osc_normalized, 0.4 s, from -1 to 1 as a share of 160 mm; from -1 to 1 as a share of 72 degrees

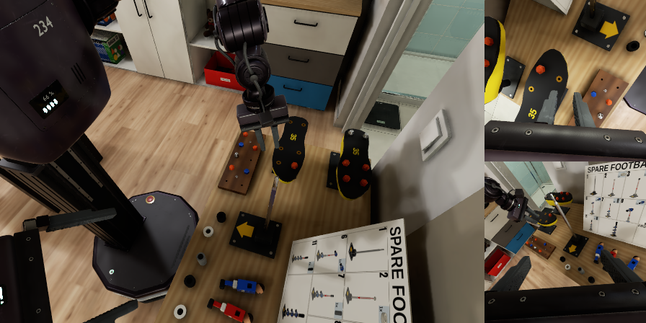R 369 -240 335, 53 64 -56, 57 -76 -33, 110. L 517 128 189, 27 -6 -96, -92 -31 -24, 24. Base. Camera 550 -282 669, -15 57 -81, 97 25 0

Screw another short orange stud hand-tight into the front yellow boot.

[0.000, 0.000, 0.000, 0.000, 0.000, 0.000, -1.00, -0.533, 0.096, -0.122, -0.187, 0.021, 0.633, 0.56, 0.000, 0.000, 0.000]
